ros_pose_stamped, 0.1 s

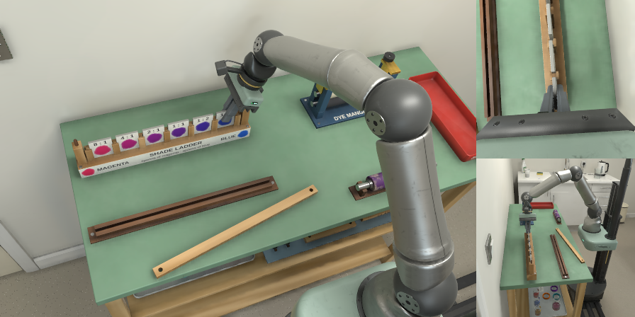R 581 224 83, 0 40 -92, 100 2 0, 5. Base. Camera -55 508 940, 49 -26 -83, -34 -94 10
pose: {position: {x: 0.5812, y: 0.2243, z: 0.0829}, orientation: {x: -0.687, y: -0.698, z: -0.144, w: 0.145}}
gripper: {position: 0.0051}
base: {forward: 0.0000, left: 0.0000, turn_left: 0.000}

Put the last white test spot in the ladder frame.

pose: {position: {x: 0.5812, y: 0.2242, z: 0.0832}, orientation: {x: -0.686, y: -0.698, z: -0.144, w: 0.145}}
gripper: {position: 0.0281}
base: {forward: 0.0000, left: -0.0002, turn_left: 0.000}
